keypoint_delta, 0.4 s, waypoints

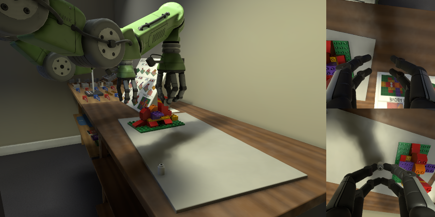R 25 134 707, 0 100 -2, -61 1 79, 9, tips 18 -13 146, 18 12 146, -18 5 143, -18 -5 143. L -161 179 949, 1 100 0, -52 0 86, 42, tips 18 29 146, 18 -29 146, -18 -29 146, -18 29 146. Base. Camera 1018, 0 23 97, 100 0 0

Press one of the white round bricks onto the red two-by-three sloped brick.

R490479604491500510505500498t500523488i500467481m500476485r500524485 L500500501497501503502500495t500500500i500499500m500500500r500499500 B500500500
